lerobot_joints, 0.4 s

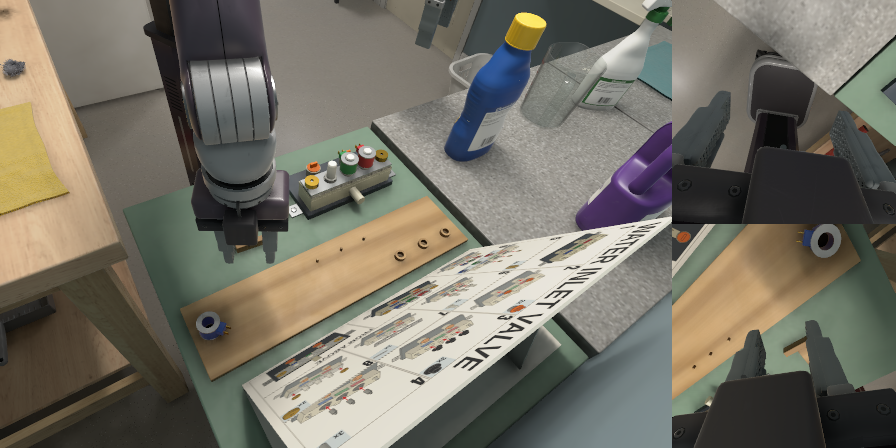R joints 44 46 24 75 1 35 12, 392 -505 111, 0 2 -100, -84 -55 -1, 39. L joints -22 22 30 97 0 31 22, 411 49 186, 0 0 -100, 0 -100 0, 94. Torso joints 845. Base. Camera 580 -714 536, -22 57 -79, 87 49 11
{"right_j1.pos": 43.9, "right_j2.pos": 46.3, "right_j3.pos": 24.1, "right_j4.pos": 74.9, "right_j5.pos": 1.0, "right_j6.pos": 35.3, "right_j7.pos": 12.2, "right_grip.pos": 42, "left_j1.pos": -21.7, "left_j2.pos": 22.5, "left_j3.pos": 29.7, "left_j4.pos": 97.0, "left_j5.pos": 0.1, "left_j6.pos": 30.7, "left_j7.pos": 21.6, "left_grip.pos": 100, "t1.pos": 844.7, "forward.pos": 0.0, "left.pos": 0.0, "turn_left.pos": 0.0}

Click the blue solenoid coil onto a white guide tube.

{"right_j1.pos": 50.9, "right_j2.pos": 59.6, "right_j3.pos": 17.2, "right_j4.pos": 59.9, "right_j5.pos": 0.2, "right_j6.pos": 43.7, "right_j7.pos": 36.6, "right_grip.pos": 42, "left_j1.pos": -21.6, "left_j2.pos": 22.5, "left_j3.pos": 29.7, "left_j4.pos": 97.0, "left_j5.pos": 0.1, "left_j6.pos": 30.8, "left_j7.pos": 21.5, "left_grip.pos": 100, "t1.pos": 844.7, "forward.pos": 0.0, "left.pos": 0.0, "turn_left.pos": 0.0}
